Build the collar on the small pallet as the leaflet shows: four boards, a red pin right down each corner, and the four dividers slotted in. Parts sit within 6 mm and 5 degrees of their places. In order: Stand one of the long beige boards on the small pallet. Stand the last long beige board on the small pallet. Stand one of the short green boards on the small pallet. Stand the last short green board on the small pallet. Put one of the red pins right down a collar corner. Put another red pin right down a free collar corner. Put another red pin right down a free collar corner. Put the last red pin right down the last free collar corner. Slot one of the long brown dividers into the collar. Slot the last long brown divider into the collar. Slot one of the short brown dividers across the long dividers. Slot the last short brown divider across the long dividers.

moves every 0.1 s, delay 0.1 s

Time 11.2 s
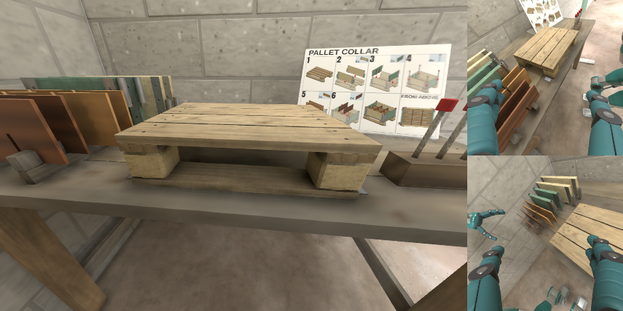C528 R498452302430562536569543559126t500425646i512574647m488574647e606443296 L403473290568561541539518410126t500575645i512426647m488426647e360476203 E490528

hold
R500497500 L500497500
R500490499501500500500e495498504 L500490499501500500500e501503507
R500481498e493494505 L500481499e502502511
R500475498501500500500e494487502 L500475500501500500500e502494512
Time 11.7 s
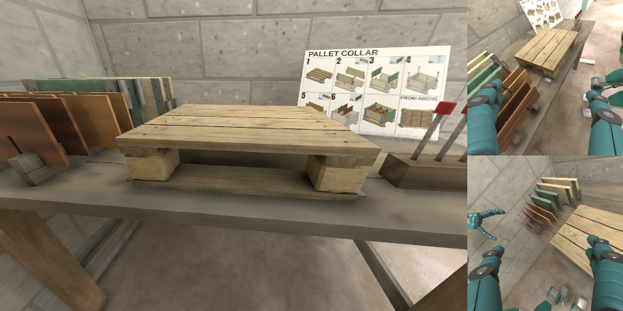C528 R498451301430561537569542559126t500425646i512574647m488574647e605445297 L403471289568560542539519410126t500575645i512426647m488426647e361480205 E490528

R501476499e495485499 L500476499e502489509
R500476499e497484497 L501476498e502486506
R500478499501500500500e499483495 L500478499501500500500e503484503
R500479499e501482492 L500479500e503482502
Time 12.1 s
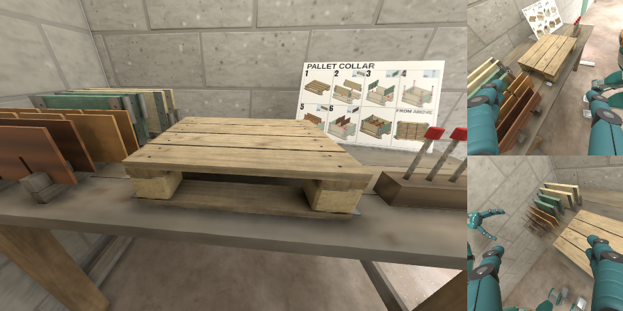C528 R499450299430561537569541560126t500425646i512574647m488574647e603448295 L403471287568560542539520410126t500575645i512426647m488426647e362485206 E490528

R500479499e502481490 L500479500e503481501
R500481499e502483489 L500481499e504481501
R500481500e502484487 L500481500e504480501
R500485502499500500500e502487486 L500485501499500500500e505482500
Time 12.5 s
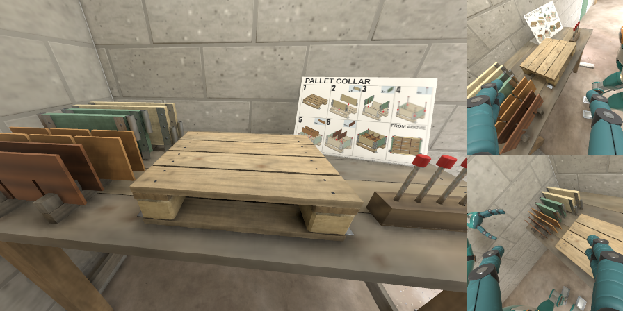C528 R499454297430561538568541560126t500425646i512574647m488574647e604453289 L403474286568560542538520410126t500575645i512426647m488426647e364489205 E490528

R499494504498500500500e502493485 L500494503498500500500e506486500
R499502505498500500500e500502493 L500503503498500500500e504495501
R500505503 L499505502
R500505502
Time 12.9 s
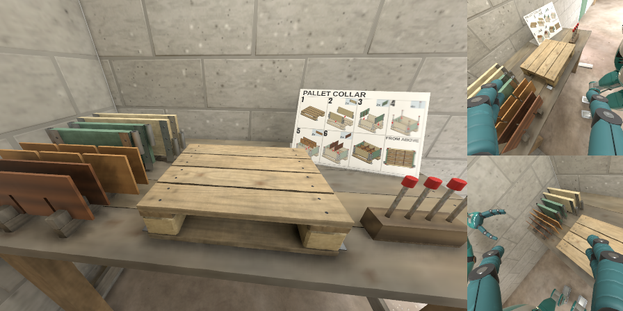C528 R499462299430562535568543559126t500425646i512574647m488574647e604461285 L403482287568561540538517409126t500575645i512426647m488426647e366494206 E490528

hold
hold
hold
B501502494
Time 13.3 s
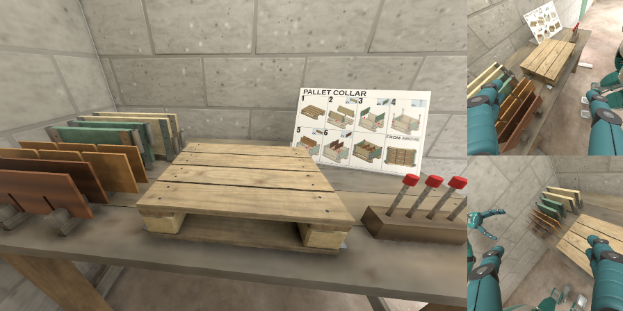C528 R499460298430562536568543559126t500425646i512574647m488574647e604460285 L403481287568561541538518409126t500575645i512426647m488426647e366493205 E490528

B503507484
B505512472
B507516462
R498499500 B509519452
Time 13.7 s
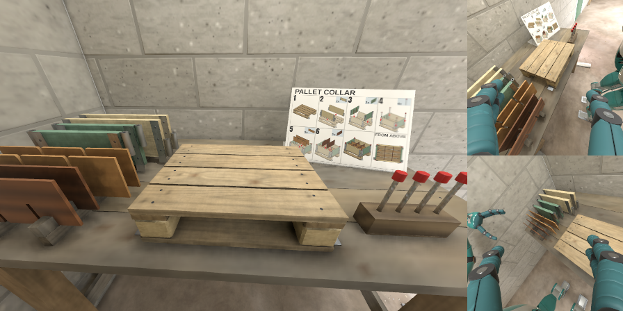C528 R499460298430562536568543559126t500425646i512574647m488574647e604460285 L403481287568561541539518410126t500575645i512426647m488426647e366493205 E490528

B510522443
B512526435
B513528430
B514530426
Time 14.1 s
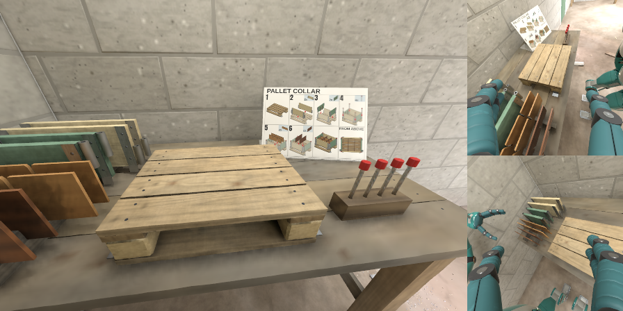C528 R499460298430562536568543559126t500425646i512574647m488574647e604460285 L403481287568561541538518409126t500575645i512426647m488426647e366493206 E490528

B515530423
B516531422
L501500501 B515530423
B514529426
